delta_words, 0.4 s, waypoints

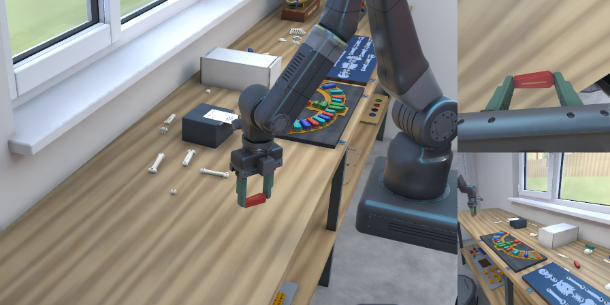R 83 760 1235, 0 100 0, 83 0 55, 59. Base. Camera 833, 2 47 88, 100 -3 0

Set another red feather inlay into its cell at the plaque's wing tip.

R right 0 tipaway 0 close 8 B500455500
